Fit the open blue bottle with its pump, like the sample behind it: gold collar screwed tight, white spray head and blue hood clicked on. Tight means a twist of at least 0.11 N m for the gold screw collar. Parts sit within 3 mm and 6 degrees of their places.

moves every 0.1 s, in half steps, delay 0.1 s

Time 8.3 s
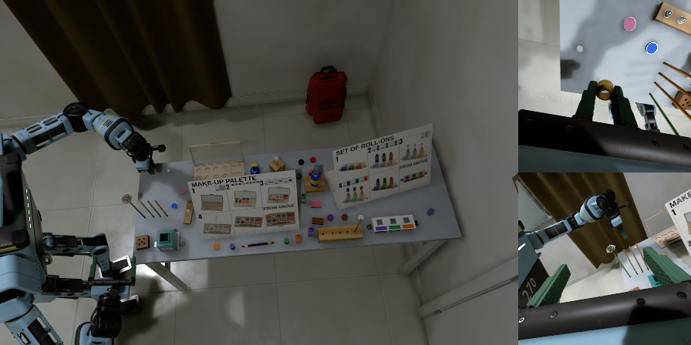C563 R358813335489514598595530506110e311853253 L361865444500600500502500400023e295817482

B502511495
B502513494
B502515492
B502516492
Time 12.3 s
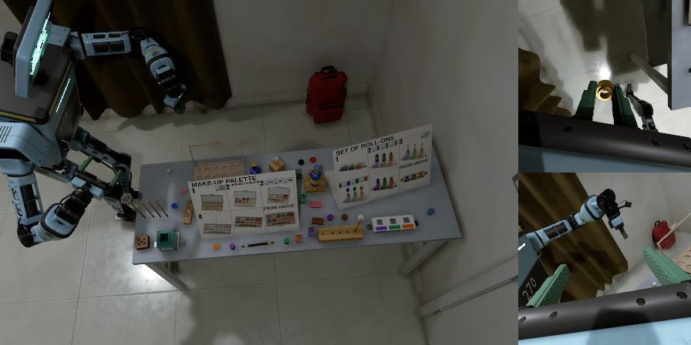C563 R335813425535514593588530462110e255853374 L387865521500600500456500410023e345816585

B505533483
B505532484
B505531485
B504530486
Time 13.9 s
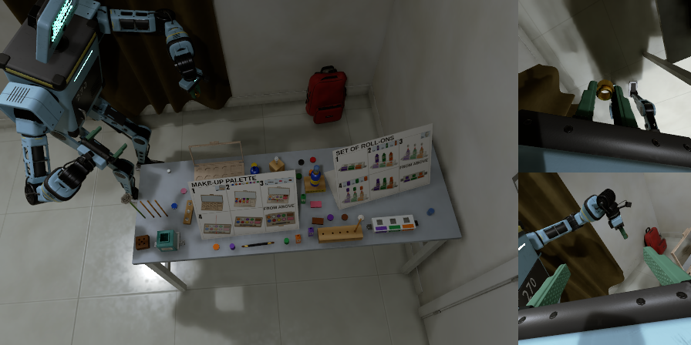C563 R337813455549514586581530450110e250853416 L403865542500600500443500418023e371816612

B501508496
B501506497
B501504498
hold
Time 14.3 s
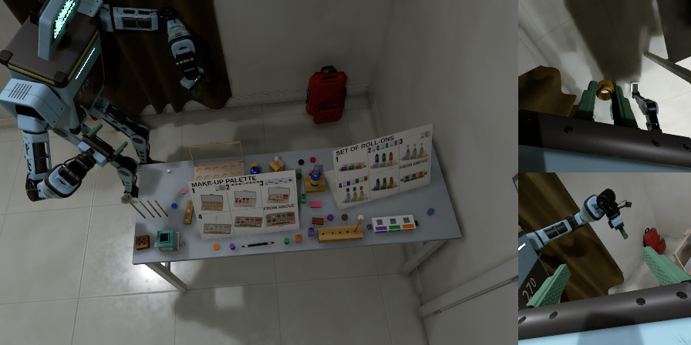C563 R337813458550514586580530449110e250853420 L404865544500600500442500418023e373816614

B501501498
B505504494
B512509488
B519514482
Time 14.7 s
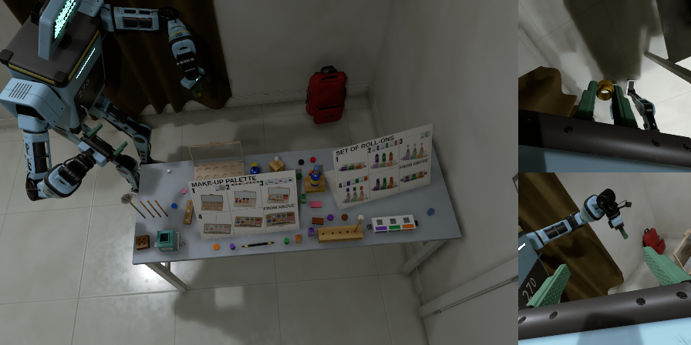C563 R337813458550514585580530448110e250853421 L405864543500600500442500419023e375816614

L505504502501500502500 B526519475
B531522469
B536525465
B540528461
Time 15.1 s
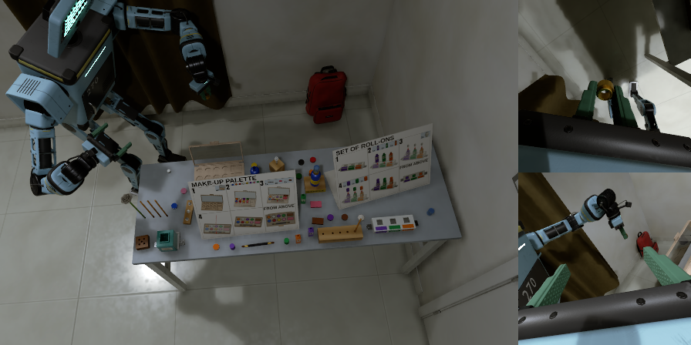C563 R343813457557514581576530442110e253853426 L417865538500600500436500423023e392816609

B545531457
B548532454
B550533451
B550534450
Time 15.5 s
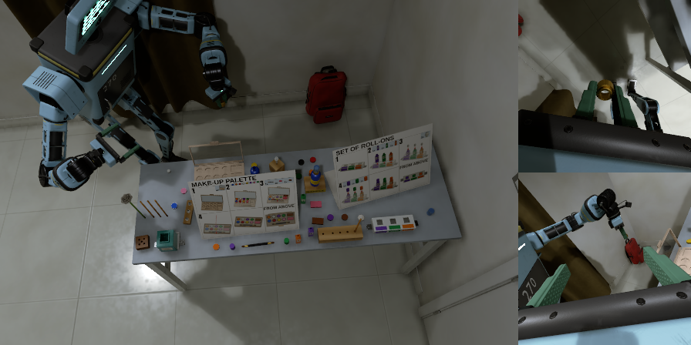C563 R353813455567514573568530433110e260853436 L437865525500600500426500432023e421816599

B551535450
B551534451
B550533452
B547532454
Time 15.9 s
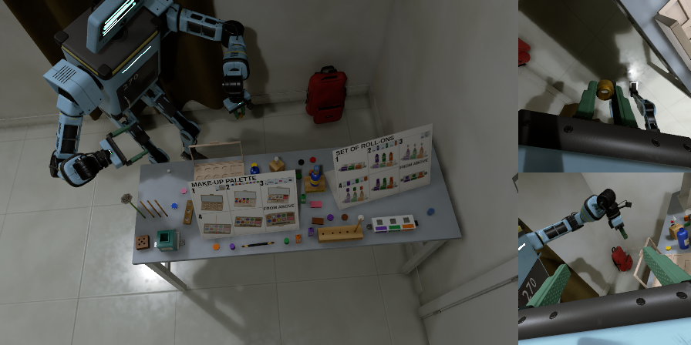C563 R366813450578514561555530422110e272853448 L460865504500600500416500446023e461816578

B544530457
B540528460
B535525465
B530521470
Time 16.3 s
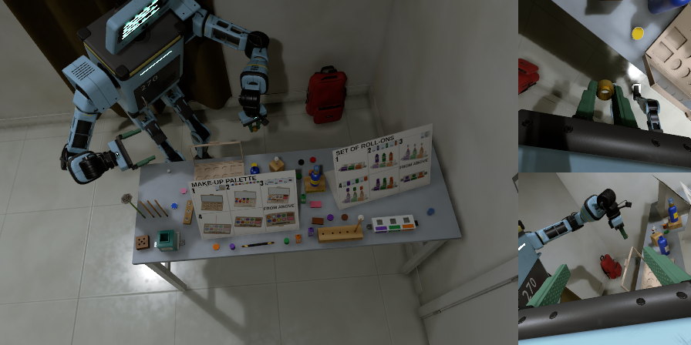C563 R375813444585514550545530416110e280853454 L475865486500600501410500457023e484816560

B525517475
B519514481
B512509488
B505504495
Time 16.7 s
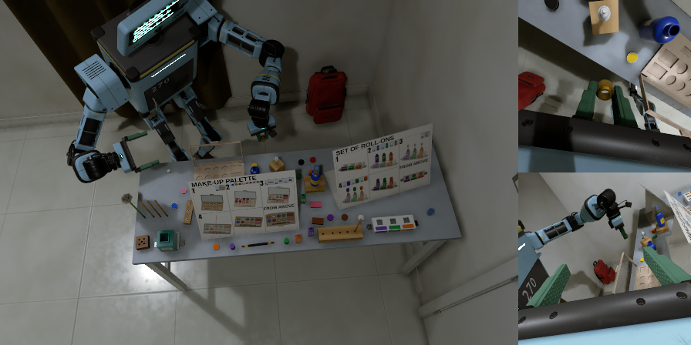C563 R379813441588514545539530413110e284853456 L482865476500600501407500463023e494816551

hold
hold
hold
hold
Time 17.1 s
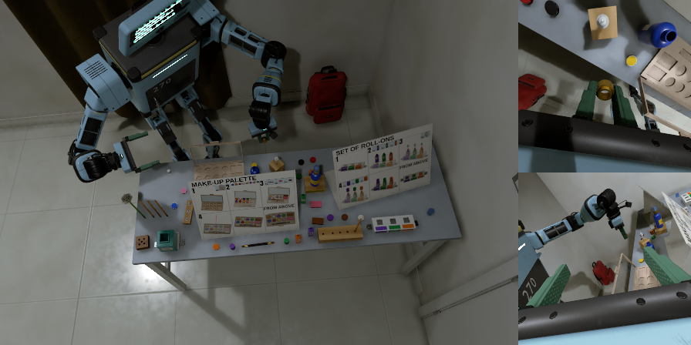C563 R379813441589514544539530413110e285853457 L482864475500600501407500464023e495816550

hold
hold
hold
R517506502502502504460 L500494513
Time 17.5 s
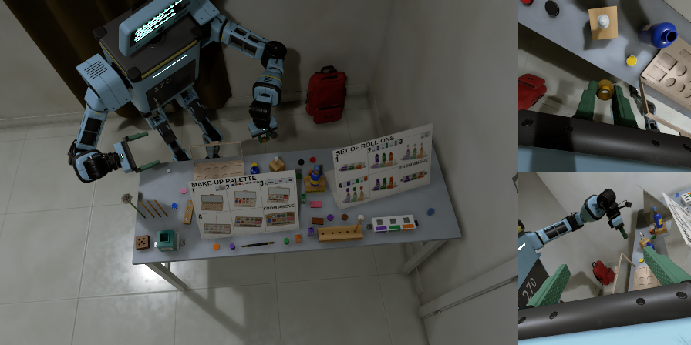C563 R379813440589514544539530413110e285853457 L482865475500600501407500464023e495816550

R537514505502506508460 L504486529
R560522511503510514460 L508478550
R580530514505512518460 L508472566
R593536516504514520460 L509470572
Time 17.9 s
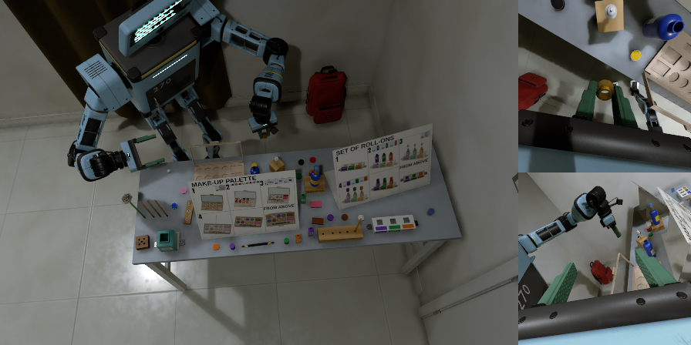C563 R387816442589519541533534412080e286851454 L483862481500600500407500464023e498816556

R597538516503514523500e543482452 L509470568
R597540516502514521500e561492454 L505478552
R598540518500512521500e576502460 L504486534
R596542519499512519500e589508466 L502494517
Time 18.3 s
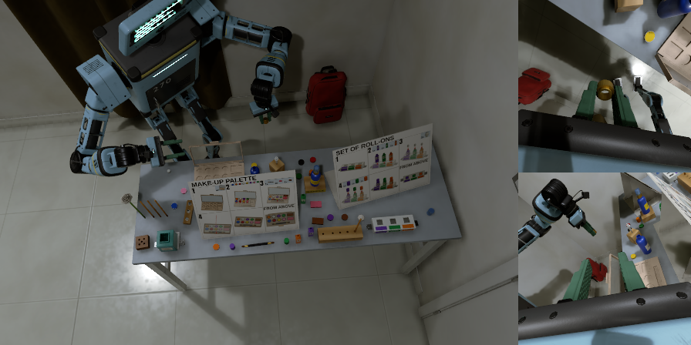C563 R407824446589532533518540410040e295848444 L485856495500600500407500464023e502813569

R595540517496512518500e598512475
R595544517494510519500
R595542517492508518500
R595544517492506518500
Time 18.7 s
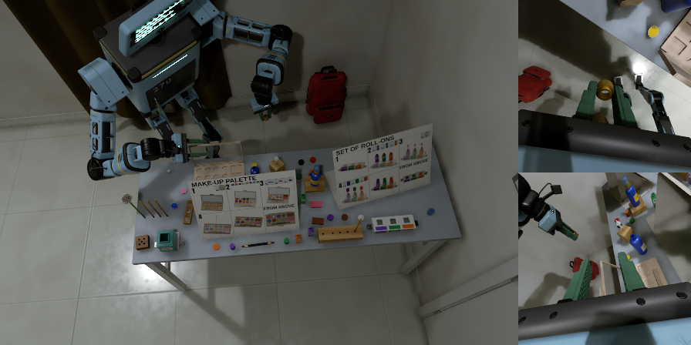C563 R428833450586545525506540408040e316850439 L485855497500600501407500464023e503813570

R595546517491504516500 L500500500
R595546517486502516500
R594546515483502516500
R593546514482500514500
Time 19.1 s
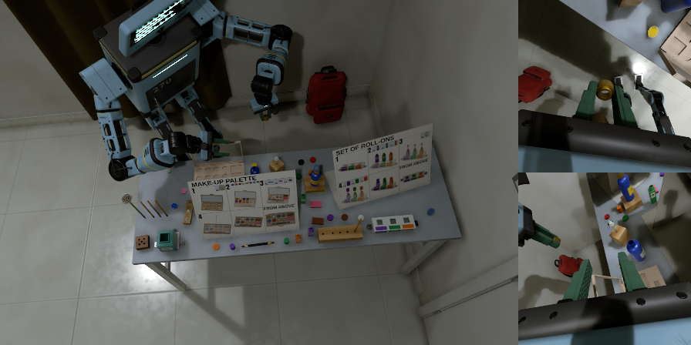C563 R449843454580557519499533405040e338851439 L485855497500600501407500464023e503813570

R593548514482498512500
R592548510479496511500
R592548507477494512500
R590546507476494510500
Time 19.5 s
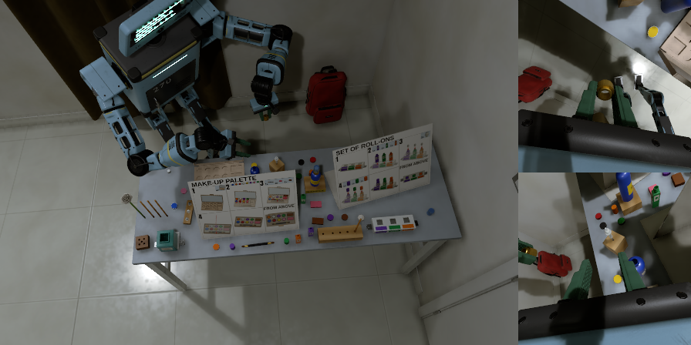C563 R469853457574566511498519402040e358848444 L485855497500600501407500464023e503813570

R580542505478494510500
R560530502481494508500
R539520502487494505500
R519510501
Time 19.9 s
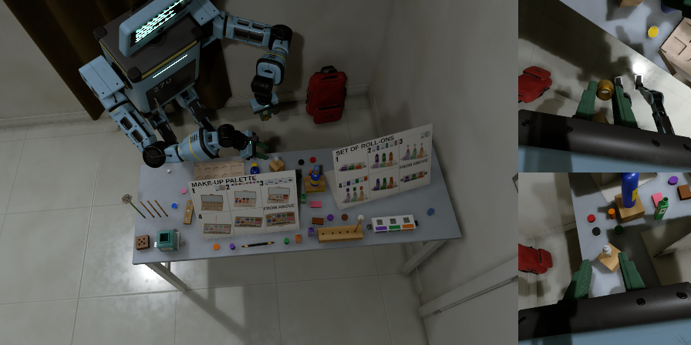C563 R486862458569573503502503400040e374841450 L485855497500600501407500464023e503813570

hold
hold
R500500500
R502504499
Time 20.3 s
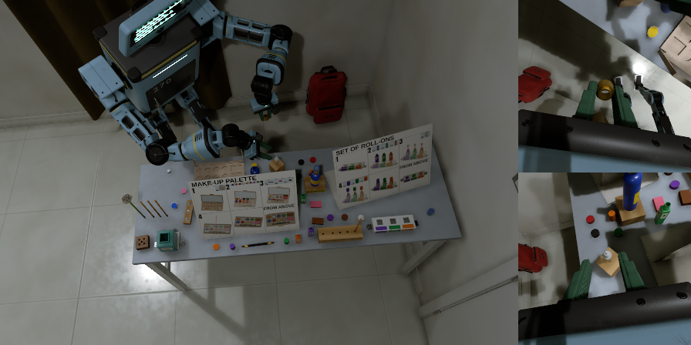C563 R488863458568573502503500400040e376840451 L485855497500600501407500464023e503813570

R511514499
R517524498
R522530499
R525530500
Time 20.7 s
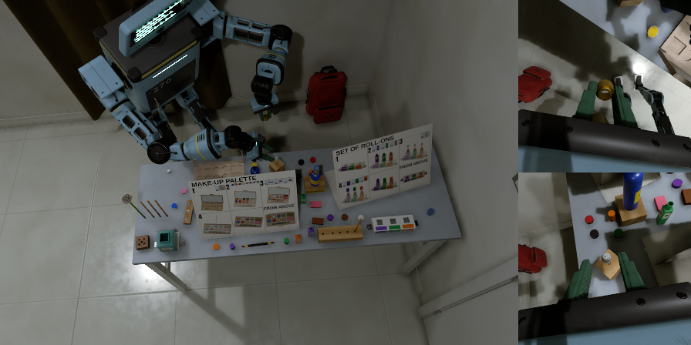C563 R492868457568573502503500400040e378840453 L485855497500600501407500464023e503813570

R525528500
R522522499
R512512501
R503504501
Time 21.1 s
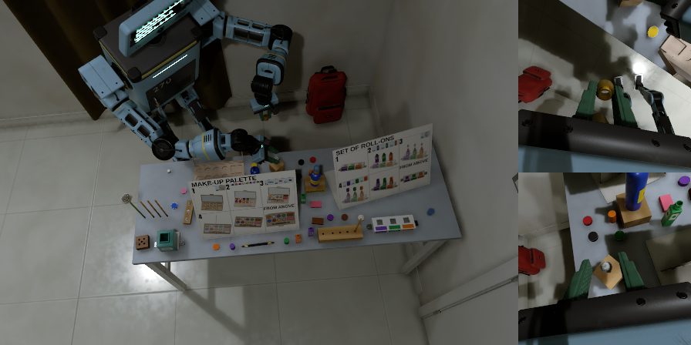C563 R496872458568573502503500400040e382840456 L485855497500600501407500464023e503813570

hold
R500500500500502500460
hold
hold
hold
